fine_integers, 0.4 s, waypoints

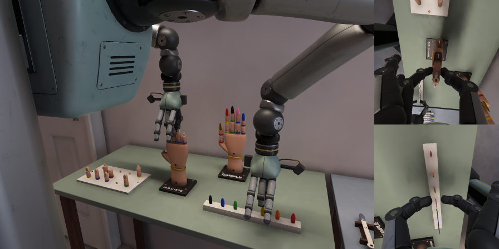R 360 -320 68, -9 0 -100, -100 1 9, 16, tips 0 -18 129, 23 103 129, 0 16 131, -23 103 129. L 454 9 218, -4 0 -100, 100 0 -4, 11, tips 0 15 144, 23 -78 145, 0 -13 146, -23 -77 145. Base. Camera -251 -394 473, 86 43 -27, 43 -90 -5
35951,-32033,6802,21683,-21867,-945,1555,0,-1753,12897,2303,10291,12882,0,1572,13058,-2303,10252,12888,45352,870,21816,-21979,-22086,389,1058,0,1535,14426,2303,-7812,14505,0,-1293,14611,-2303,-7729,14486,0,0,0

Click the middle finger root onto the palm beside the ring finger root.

35943,-32034,6784,21683,-21863,-950,1536,0,-1740,12902,2303,10283,12890,0,1557,13101,-2303,10260,12879,45277,902,20377,-21953,-22053,477,0,0,-1145,12968,2303,-7777,14521,0,2675,11976,-2303,-7737,14479,2,1,-3
